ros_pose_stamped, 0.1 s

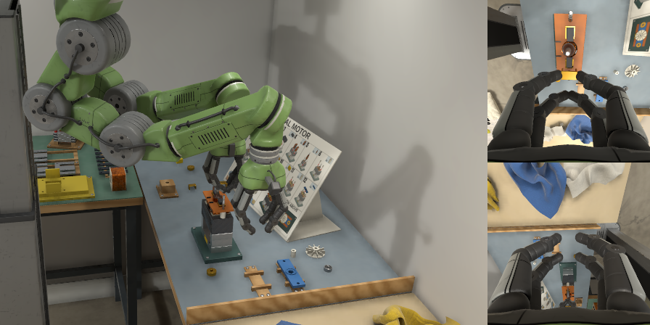R 391 -377 1074, 0 0 -100, -100 0 0, 20, tips 18 -18 147, 18 18 146, -18 18 147, -18 -18 147. L 400 -81 1014, 0 1 -100, 100 1 0, 19, tips 18 17 146, 18 -17 147, -18 -5 145, -18 6 145. Base. Camera 18 -1387 1703, 28 86 -42, 96 -28 7
right_pose: {position: {x: 0.3910, y: -0.3772, z: 1.0744}, orientation: {x: -0.708, y: 0.706, z: 0.003, w: 0.000}}
right_gripper: {position: 0.0199}
right_thumb: {thumb_x: 0.0183, thumb_y: -0.0180, thumb_z: 0.1467}
right_index: {index_x: 0.0184, index_y: 0.0180, index_z: 0.1464}
right_middle: {middle_x: -0.0184, middle_y: 0.0180, middle_z: 0.1468}
right_ring: {ring_x: -0.0184, ring_y: -0.0180, ring_z: 0.1468}
left_pose: {position: {x: 0.4000, y: -0.0811, z: 1.0143}, orientation: {x: -0.704, y: -0.711, z: -0.002, w: 0.003}}
left_gripper: {position: 0.0186}
left_thumb: {thumb_x: 0.0181, thumb_y: 0.0175, thumb_z: 0.1463}
left_index: {index_x: 0.0184, index_y: -0.0171, index_z: 0.1467}
left_middle: {middle_x: -0.0184, middle_y: -0.0052, middle_z: 0.1454}
left_ring: {ring_x: -0.0184, ring_y: 0.0056, ring_z: 0.1454}
base: {forward: 0.0000, left: 0.0000, turn_left: 0.000}

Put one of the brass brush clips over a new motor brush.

right_pose: {position: {x: 0.3908, y: -0.3763, z: 1.0748}, orientation: {x: -0.708, y: 0.706, z: 0.003, w: 0.000}}
right_gripper: {position: 0.0202}
right_thumb: {thumb_x: 0.0183, thumb_y: -0.0182, thumb_z: 0.1468}
right_index: {index_x: 0.0184, index_y: 0.0180, index_z: 0.1468}
right_middle: {middle_x: -0.0184, middle_y: 0.0183, middle_z: 0.1469}
right_ring: {ring_x: -0.0184, ring_y: -0.0183, ring_z: 0.1469}
left_pose: {position: {x: 0.4004, y: -0.0801, z: 1.0037}, orientation: {x: -0.704, y: -0.710, z: 0.000, w: 0.000}}
left_gripper: {position: 0.0040}
left_thumb: {thumb_x: 0.0181, thumb_y: 0.0059, thumb_z: 0.1418}
left_index: {index_x: 0.0184, index_y: 0.0006, index_z: 0.1403}
left_middle: {middle_x: -0.0184, middle_y: 0.0086, middle_z: 0.1379}
left_ring: {ring_x: -0.0184, ring_y: -0.0079, ring_z: 0.1389}
base: {forward: -0.0001, left: 0.0000, turn_left: 0.000}
